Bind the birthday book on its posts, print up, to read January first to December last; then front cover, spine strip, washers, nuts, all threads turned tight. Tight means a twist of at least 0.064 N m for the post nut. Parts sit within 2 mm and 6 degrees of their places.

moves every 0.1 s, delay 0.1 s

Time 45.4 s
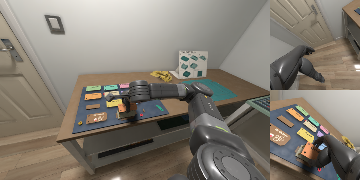C538 R498598337500600502471498596053t516513624i524581625m506581625r490543556l478542551e581562333 L362545225500600500561500420096t515512623i521394624m504394625r487393622l472396602e389548148 E462530

R500504499
R501503500
R501502500
hold
hold
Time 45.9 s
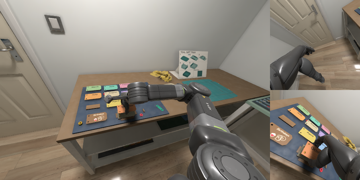C538 R497600336500600502470499595053t516513624i524581625m506581625r490543556l478542551e581563333 L362545225500600500561500420096t515512623i521394624m504394625r487393622l472396602e389548148 E462530

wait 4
R501501500501500499500
R501503499
R500504499
R500504499
hold
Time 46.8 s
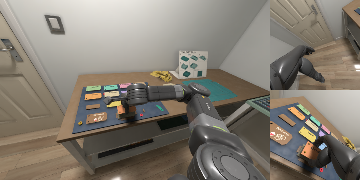C538 R498601336501600503470498595053t516513624i524581625m506581625r490543556l478542551e580563333 L362545225500600500561500420096t515512623i521394624m504394625r487393622l472396602e389548148 E462530

R501501500
hold
hold
R501500500
hold
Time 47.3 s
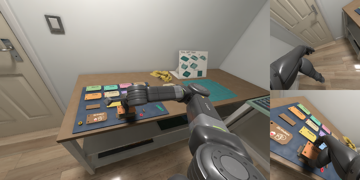C538 R497602336501600503470498595053t516513624i524581625m506581626r490543556l478542551e580564333 L362545225500600500561500420096t515512623i521394624m504394625r487393622l472396602e389548148 E462530

hold
R501497500
R501494500t500518498
hold
hold
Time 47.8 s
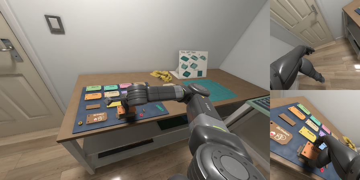C538 R497601336501600503470498595053t516513624i524581625m506581626r490543556l478542551e580563333 L362545225500600500561500420096t515512623i521394624m504394625r487393622l472396602e389548148 E462530

R501500500
R501501500
R501502500
R501503500
hold
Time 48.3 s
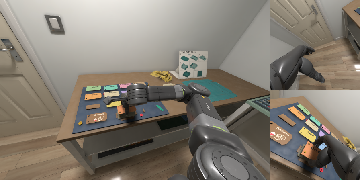C538 R497601337501600503470498595053t515513624i524581625m506581626r490543556l478542551e580564333 L362545225500600500561500420096t515512623i521394624m504394625r487393622l472396602e389548148 E462530

hold
hold
R501500500
hold
hold
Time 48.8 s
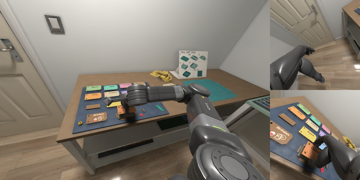C538 R497602337501600502470498595053t515513624i524581625m506581626r490543556l478542551e580564333 L362545225500600500561500420096t515512623i521394624m504394625r487393622l472396602e389548148 E462530

hold
hold
R500496500500501500500
R500494500
hold
hold
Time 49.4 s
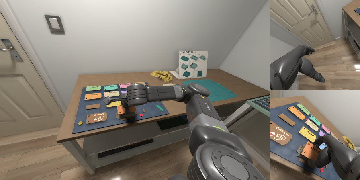C538 R497601337501600502471498596053t515513624i524580625m506581626r490543556l478542551e580564333 L362545225500600500561500420096t515512623i521394624m504394625r487393622l472396602e389548148 E462530

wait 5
R501500500500500499500t502519498
R500500500500501498500
R500502500
R500503500
hold
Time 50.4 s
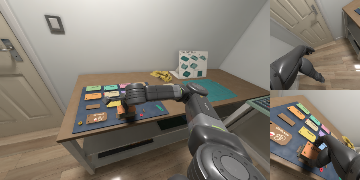C538 R497601337503600502472499596053t515513624i524581625m506581626r490543556l478542551e578564334 L362545225500600500561500420096t515512623i521394624m504394625r487393622l472396602e389548148 E462530

hold
hold
R501500500
hold
hold
hold
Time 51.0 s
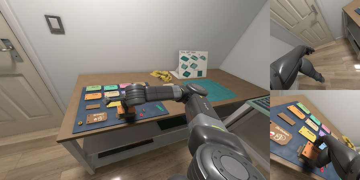C538 R497602337503600502472499596053t515513624i524581625m506581626r490543556l478542551e578564334 L362545225500600500561500420096t515512623i521394624m504394625r487393622l472396602e389548148 E462530

R501497500501499500500
R501495500
R501495500
hold
hold
